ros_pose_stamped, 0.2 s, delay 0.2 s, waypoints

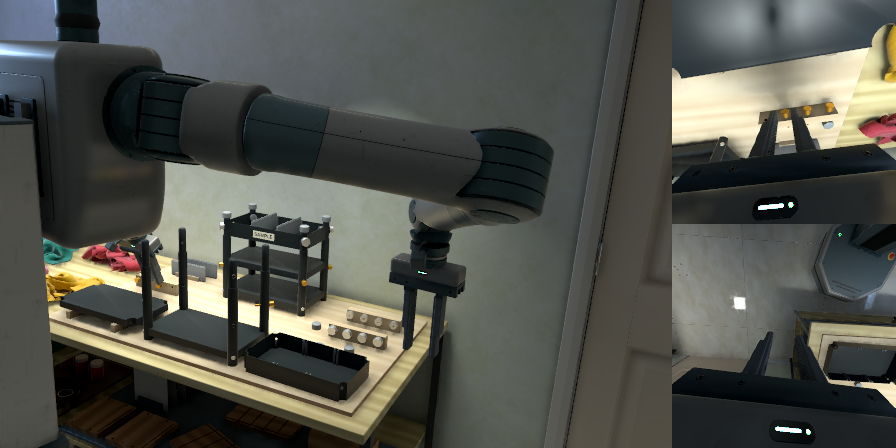R 467 -415 1017, 0 0 -100, -16 99 0, 40. L 553 595 848, 40 10 -91, -24 97 0, 25. Base. Camera -410 -917 1511, 75 61 -26, 65 -76 5
right_pose: {position: {x: 0.4672, y: -0.4149, z: 1.0174}, orientation: {x: -0.083, y: 0.997, z: -0.001, w: 0.001}}
right_gripper: {position: 0.0402}
left_pose: {position: {x: 0.5531, y: 0.5950, z: 0.8485}, orientation: {x: -0.121, y: 0.970, z: 0.024, w: 0.208}}
left_gripper: {position: 0.0250}
base: {forward: 0.0000, left: 0.0000, turn_left: 0.000}

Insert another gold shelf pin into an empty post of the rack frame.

right_pose: {position: {x: 0.4672, y: -0.4157, z: 1.0167}, orientation: {x: -0.083, y: 0.997, z: -0.001, w: 0.001}}
left_pose: {position: {x: 0.5524, y: 0.5984, z: 0.8457}, orientation: {x: -0.123, y: 0.970, z: 0.025, w: 0.209}}
